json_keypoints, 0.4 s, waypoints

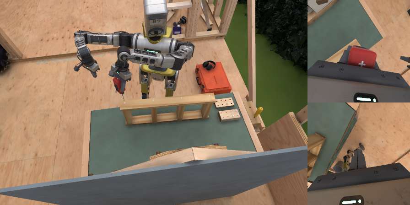R 360 -334 300, 0 0 -100, -34 -94 0, 0. L 492 -81 431, 33 -17 -93, -45 -89 0, 42. Base. Camera 1052 315 1317, -49 -18 -85, -27 96 -4
{"right": {"points": [360.1, -333.8, 420.0, 363.4, -324.5, 299.9, 356.6, -343.4, 300.0]}, "left": {"points": [451.7, -60.3, 542.2, 477.5, -108.3, 431.0, 505.6, -53.3, 430.9]}, "base": [0.0, 0.0, 0.000]}

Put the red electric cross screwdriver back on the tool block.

{"right": {"points": [359.4, -333.4, 419.3, 364.0, -322.4, 299.2, 355.4, -345.9, 299.4]}, "left": {"points": [451.2, -60.2, 542.7, 482.1, -98.4, 431.4, 500.3, -62.8, 431.4]}, "base": [0.0, 0.0, 0.056]}
